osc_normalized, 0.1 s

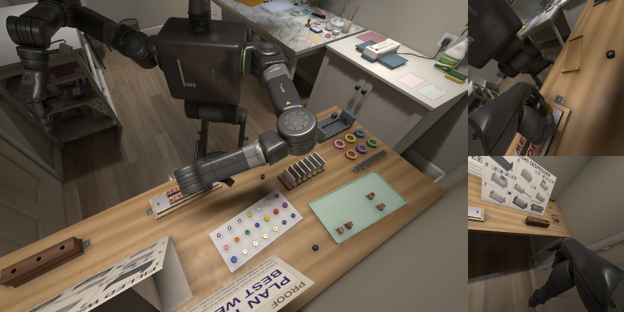R 318 -400 241, 0 0 -100, 100 0 0, 72, tips 15 -12 123, 15 105 124, 6 44 75, -10 40 70, -22 38 63. L 351 73 21, -4 0 -100, 100 3 -4, 10, tips 23 -30 106, 18 -64 108, 6 -45 62, -10 -43 56, -22 -41 51. Base. Camera 721 218 694, -58 -9 -81, -15 99 0

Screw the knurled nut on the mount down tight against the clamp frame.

[0.000, 0.000, 0.000, 0.000, 0.000, 0.000, -0.39, 0.001, 0.030, 0.006, -0.002, -0.065, 0.004, 0.000, 0.000, 0.000, -0.005, 0.005, -0.013, 0.004, 0.009, -0.021, 0.000, 0.000, 0.000, 0.000, 0.000, 0.000, 1.00, 0.028, 0.050, 0.037, -0.012, -0.048, 0.038, 0.000, 0.000, 0.000, 0.000, 0.000, 0.000, 0.000, 0.000, 0.000, 0.000, 0.000, 0.000]
